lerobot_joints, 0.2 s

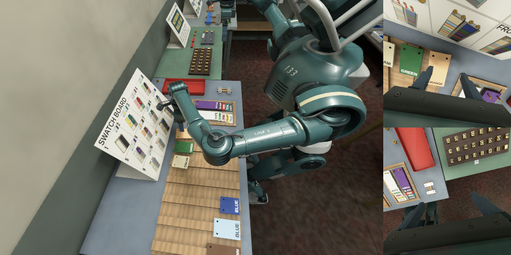R joints 124 80 -92 114 -70 116 -141, 333 -377 1088, 0 0 -100, -1 -100 0, 110. L joints 83 21 -88 82 -96 89 66, 505 70 866, -1 0 -100, 8 -100 0, 66. Torso joints 343. Base. Camera 361 584 1515, 12 -60 -79, -99 -13 -5
{"right_j1.pos": 124.3, "right_j2.pos": 79.7, "right_j3.pos": -92.4, "right_j4.pos": 114.3, "right_j5.pos": -70.4, "right_j6.pos": 115.7, "right_j7.pos": -140.7, "right_grip.pos": 100, "left_j1.pos": 83.0, "left_j2.pos": 21.2, "left_j3.pos": -87.9, "left_j4.pos": 82.4, "left_j5.pos": -96.1, "left_j6.pos": 88.9, "left_j7.pos": 66.0, "left_grip.pos": 60, "t1.pos": 343.1, "forward.pos": 0.0, "left.pos": 0.0, "turn_left.pos": 0.0}

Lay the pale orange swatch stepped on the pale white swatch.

{"right_j1.pos": 124.3, "right_j2.pos": 79.6, "right_j3.pos": -92.4, "right_j4.pos": 114.3, "right_j5.pos": -70.4, "right_j6.pos": 115.7, "right_j7.pos": -140.7, "right_grip.pos": 100, "left_j1.pos": 82.2, "left_j2.pos": 23.8, "left_j3.pos": -88.2, "left_j4.pos": 82.0, "left_j5.pos": -96.7, "left_j6.pos": 87.9, "left_j7.pos": 63.8, "left_grip.pos": 60, "t1.pos": 343.1, "forward.pos": -0.1, "left.pos": 0.0, "turn_left.pos": 0.0}
